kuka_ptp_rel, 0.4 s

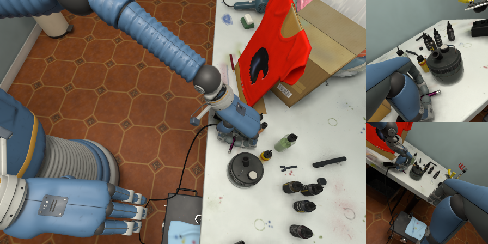R joints 157 -15 16 126 40 10 -19, 591 -101 179, 0 0 -100, 100 0 0, 154, tips 26 -17 196, 37 167 198, 7 168 200, -22 168 194. L joints 92 16 56 47 -72 -30 22, 958 163 0, -2 -12 -99, -98 18 0, 0, tips 30 -59 175, 34 -88 177, 11 -69 106, -19 -66 94. Torso joints 175. Camera 817 -107 748, -8 41 -91, 99 12 -3

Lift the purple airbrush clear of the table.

R: GRIP(77.8)
R: SET_thumb({thumb_x 93.3, thumb_y 154.8, thumb_z -61.5})
R: SET_index({index_x 9.3, index_y 58.8, index_z -41.7})
R: SET_middle({middle_x 0.9, middle_y 70.4, middle_z -30.6})
R: SET_ring({ring_x -6.2, ring_y 45.7, ring_z -21.8})
L: SET_middle({middle_x 0.0, middle_y -2.1, middle_z -2.0})
L: SET_ring({ring_x 0.0, ring_y -2.0, ring_z -1.9})
